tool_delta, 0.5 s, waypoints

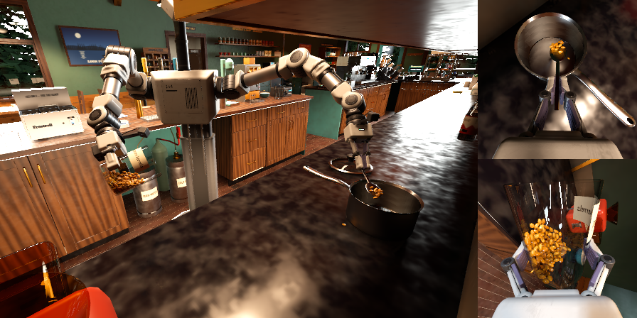R -299 259 508, 49 50 -72, 4 -83 -55, 88. L 388 299 653, -3 75 -65, -100 -1 4, 7. Camera 434, -1 39 92, 100 2 0

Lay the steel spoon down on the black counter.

R500500500500500500490 L509499503500470500493
